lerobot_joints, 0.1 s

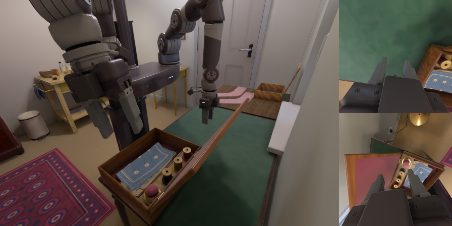R joints 39 -6 44 93 17 42 11, 372 -387 1106, 22 6 -97, -86 -46 -23, 60. L joints -20 54 -1 128 52 -1 -31, 353 84 884, 0 1 -100, 0 -100 -1, 43. Torso joints 792. Base. Camera 611 -526 1269, -56 69 -47, 80 60 -6
{"right_j1.pos": 39.2, "right_j2.pos": -6.1, "right_j3.pos": 44.4, "right_j4.pos": 93.0, "right_j5.pos": 16.6, "right_j6.pos": 41.9, "right_j7.pos": 10.9, "right_grip.pos": 64, "left_j1.pos": -20.0, "left_j2.pos": 53.8, "left_j3.pos": -1.1, "left_j4.pos": 127.6, "left_j5.pos": 51.6, "left_j6.pos": -0.6, "left_j7.pos": -31.4, "left_grip.pos": 46, "t1.pos": 792.5, "forward.pos": 0.0, "left.pos": 0.0, "turn_left.pos": 0.0}

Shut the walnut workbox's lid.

{"right_j1.pos": 34.7, "right_j2.pos": -2.2, "right_j3.pos": 42.9, "right_j4.pos": 89.7, "right_j5.pos": 17.8, "right_j6.pos": 39.6, "right_j7.pos": 23.0, "right_grip.pos": 64, "left_j1.pos": -20.1, "left_j2.pos": 54.2, "left_j3.pos": -1.7, "left_j4.pos": 127.9, "left_j5.pos": 51.9, "left_j6.pos": -0.8, "left_j7.pos": -31.4, "left_grip.pos": 46, "t1.pos": 792.5, "forward.pos": 0.0, "left.pos": 0.0, "turn_left.pos": 0.0}
